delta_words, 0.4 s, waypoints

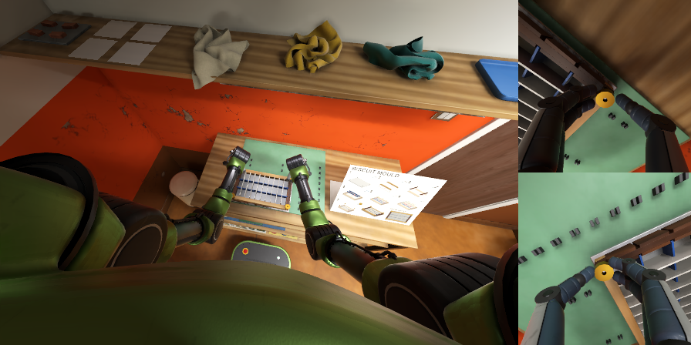R 190 903 434, -5 100 -8, -51 -10 -86, 21, tips 0 -22 145, 12 14 147, -12 18 147. L -114 900 496, 1 100 -2, -41 2 91, 27, tips 0 24 146, 12 -19 147, -12 -21 147. Base. Camera 1789, 0 89 46, 100 0 0

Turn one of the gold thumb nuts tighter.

R right 1 up 1 away 1 cw 64 close 19t500519494i500490495m500486495 L left 1 up 3 away 2 ccw 64 tipleft 1 open 4t500500499i500496500m500497499 B500500500
